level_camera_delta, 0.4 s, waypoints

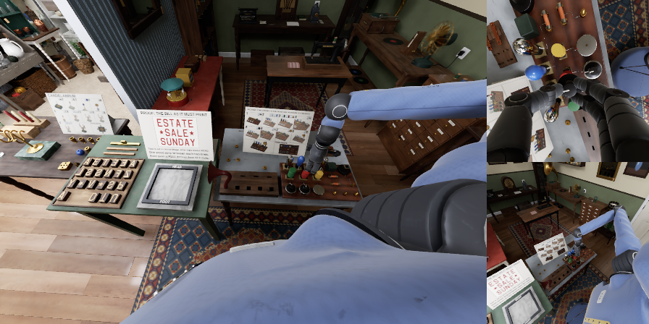R 349 698 474, 10 99 9, -41 13 -90, 14, tips 0 -19 176, 15 19 178, -15 17 177. Base. Head -20 54. Camera 890, 0 82 58, 100 0 0

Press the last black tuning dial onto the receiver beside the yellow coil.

R568545440500500500486t500521491i500479491m500483493 B500500500
